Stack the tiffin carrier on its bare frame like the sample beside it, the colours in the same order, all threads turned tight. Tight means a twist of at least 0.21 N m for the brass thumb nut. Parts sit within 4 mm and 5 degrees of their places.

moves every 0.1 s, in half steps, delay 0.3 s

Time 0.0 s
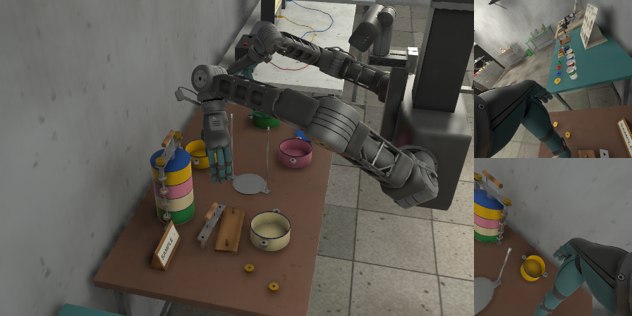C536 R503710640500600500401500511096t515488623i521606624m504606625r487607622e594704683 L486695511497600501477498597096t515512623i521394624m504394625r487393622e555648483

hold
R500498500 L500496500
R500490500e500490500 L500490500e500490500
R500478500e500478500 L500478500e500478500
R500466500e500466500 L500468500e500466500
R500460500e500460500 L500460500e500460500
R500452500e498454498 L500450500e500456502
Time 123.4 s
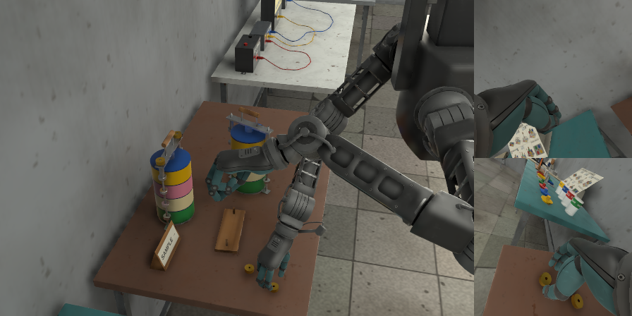C536 R527774484500600501430501429040t515519624i524575625m506575625r490540566e573705585 L493665446459591490591540496000t516457624i524452625m508451625r490460564e608650396

R500510500 Li500501500r500499498
R500510498 Lm500501499r500499499
R500512500 Lt500498499i499502499
R500512500 Lr500500501
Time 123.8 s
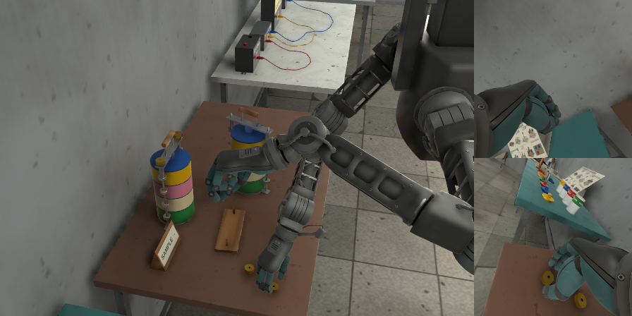C536 R527777484501600501430501429040t515519624i524575625m506575625r490540566e573706584 L494665446459591490591540496000t515459623i524449626m506450625r490459559e608650396

R500512500 Lt500497499
R500510500 Lm500501500
R500510500 Lt500496500m500502500
R500508500 Lt500497500
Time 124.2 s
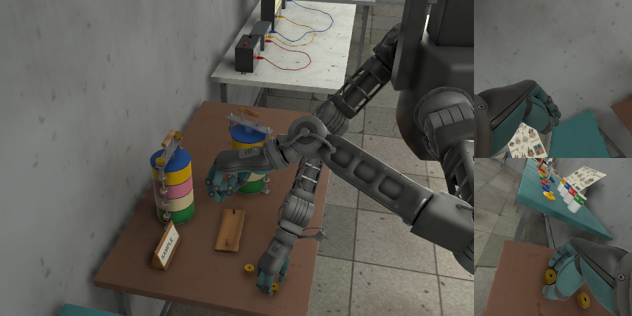C536 R527779484501600501430501429040t515519624i524575625m506575625r490540566e574706583 L494665446459591490591540496000t515459623i524450625m506450625r490459560e608650396

R500506500
R500506500
R500506502
R500500500
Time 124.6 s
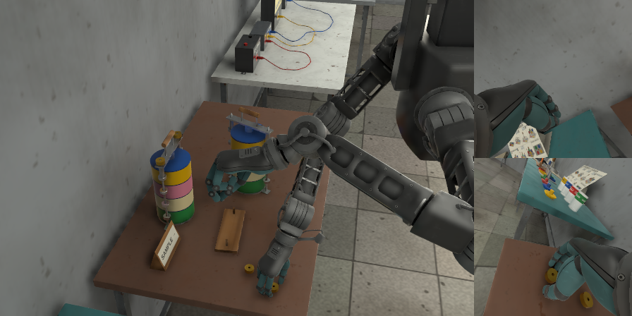C536 R527781484501600501430501429040t515519624i524575625m506575625r490540566e575707582 L494665446459591490591540496000t515459624i524450625m506450625r490459560e608650396

Ri500501501
hold
R500500502
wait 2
R500500502t500505500i500494500m500496500
R500498502500498502500
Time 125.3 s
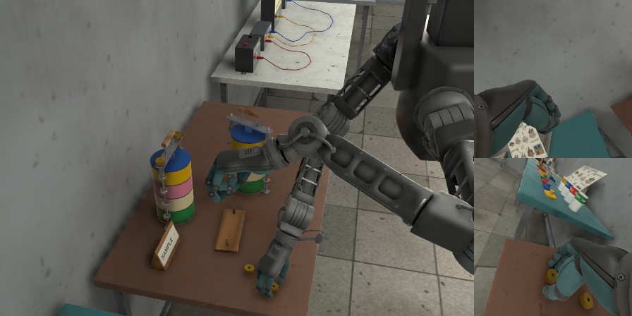C536 R527780484501600501430501429040t515519624i524574626m506575625r490540566e575707583 L494666446459591490591540496000t515459624i524450625m506450625r490459560e608650396

Ri500493499m500496500
Rt500504500i500494499m500496500
Ri500494500m500496500
Rt500503500m500496500
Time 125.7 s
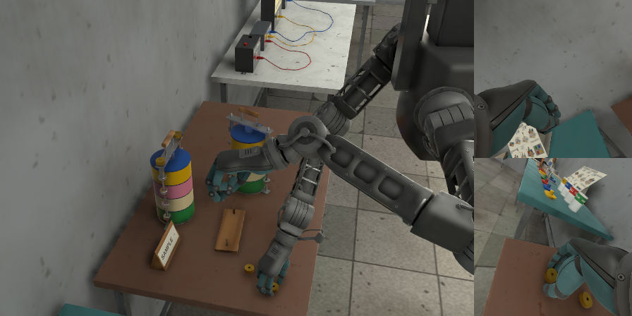C536 R527780484500600501430500428031t515524624i524569626m506571625r490540566e575707583 L494666446459591490591540496000t515459624i524450625m506450625r490459560e608650396

Rt500504500i500496500m500496500
Rt500499500i499500500m500496500
Ri500501500m500496500
Rm500496500
